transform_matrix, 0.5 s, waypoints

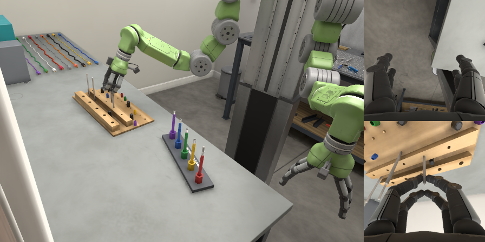R 438 -498 136, 38 -20 -90, 47 89 0, 3, tips 19 -9 147, 18 10 147, -18 7 147, -18 -7 147. L 452 376 177, 0 0 -100, 0 -100 0, 126, tips 18 74 147, 18 -74 147, -18 -74 147, -18 74 147. Base. Camera 1054 394 670, -67 -51 -54, -65 76 8
right matrix: -0.801 0.465 0.376 0.438 0.421 0.885 -0.199 -0.498 -0.426 -0.001 -0.905 0.136; gripper: 0.003; thumb: 0.019 -0.009 0.147; index: 0.018 0.010 0.147; middle: -0.018 0.007 0.147; ring: -0.018 -0.007 0.147
left matrix: 1.000 0.000 -0.002 0.452 0.000 -1.000 0.001 0.376 -0.002 -0.001 -1.000 0.177; gripper: 0.126; thumb: 0.018 0.074 0.147; index: 0.018 -0.074 0.147; middle: -0.018 -0.074 0.147; ring: -0.018 0.074 0.147
base: 0.000 0.000 0.000

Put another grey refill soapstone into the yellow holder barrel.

right matrix: -0.804 0.465 0.370 0.438 0.421 0.885 -0.197 -0.498 -0.419 -0.003 -0.908 0.146; gripper: 0.000; thumb: 0.019 0.000 0.142; index: 0.018 -0.005 0.140; middle: -0.018 -0.009 0.139; ring: -0.018 0.007 0.140
left matrix: 1.000 0.000 -0.002 0.452 0.000 -1.000 0.002 0.376 -0.002 -0.002 -1.000 0.176
